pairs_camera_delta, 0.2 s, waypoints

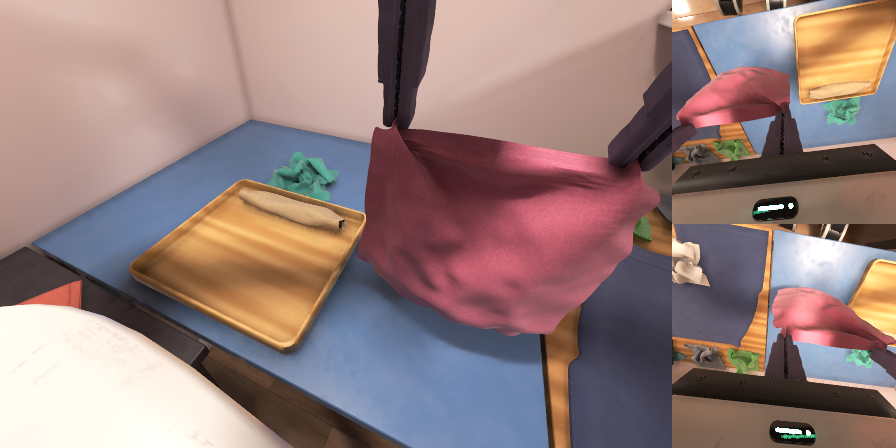R 228 -58 209, 12 54 83, -91 -28 31, 2. L 61 -109 268, 12 54 83, -90 -28 32, 2. Base. Head 32 42. Camera 398, 0 -74 -67

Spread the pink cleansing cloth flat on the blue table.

R: position x=-13 y=+20 z=-20 rotation rx=-0.1 ry=+0.1 rz=+0.0 grip=+1 | L: position x=-14 y=+20 z=-20 rotation rx=+1.5 ry=+0.2 rz=-0.5 grip=+1 | base forward=+0 left=+0 turn_left=+0.0 | head pan=+0.2 tilt=+0.0
